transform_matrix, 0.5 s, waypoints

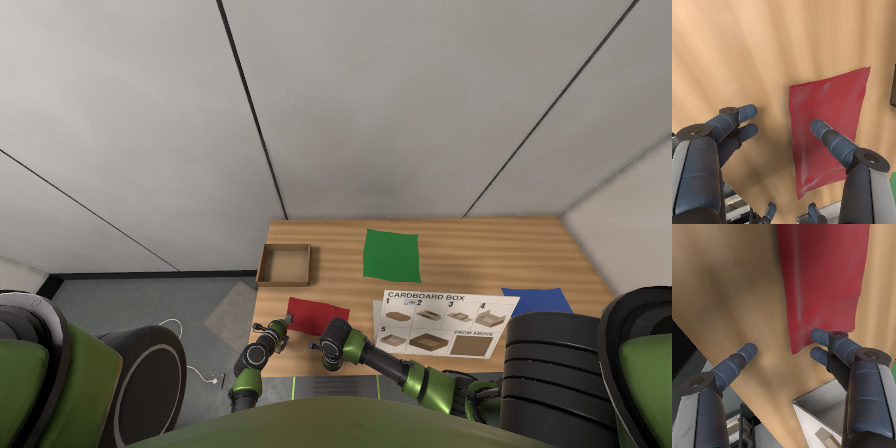R 195 -2 48, 30 -7 -95, 92 -22 31, 58, tips 0 -39 146, 12 37 147, -12 37 147. L 239 185 49, 18 -8 -98, 90 -39 20, 58, tips 0 38 145, 12 -37 147, -12 -36 146. Base. Camera 101 -1 971, 56 0 -83, -1 -100 0
right matrix: 0.234 0.924 0.301 0.195 0.972 -0.224 -0.067 -0.002 0.005 0.309 -0.951 0.048; gripper: 0.058; thumb: 0.000 -0.039 0.146; index: 0.012 0.037 0.147; middle: -0.012 0.037 0.147
left matrix: 0.396 0.900 0.183 0.239 0.918 -0.389 -0.078 0.185 0.001 0.199 -0.980 0.049; gripper: 0.058; thumb: 0.000 0.038 0.145; index: 0.012 -0.037 0.147; middle: -0.012 -0.036 0.146
base: 0.000 0.000 0.000

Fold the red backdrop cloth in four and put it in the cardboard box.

right matrix: 0.368 0.902 0.225 0.190 0.930 -0.358 -0.084 -0.001 0.004 0.240 -0.971 0.070; gripper: 0.060; index: 0.012 0.038 0.147; middle: -0.012 0.039 0.147
left matrix: 0.478 0.867 0.139 0.262 0.878 -0.472 -0.072 0.182 0.003 0.156 -0.988 0.071; gripper: 0.060; thumb: 0.000 0.039 0.145; index: 0.012 -0.038 0.147; middle: -0.012 -0.038 0.146
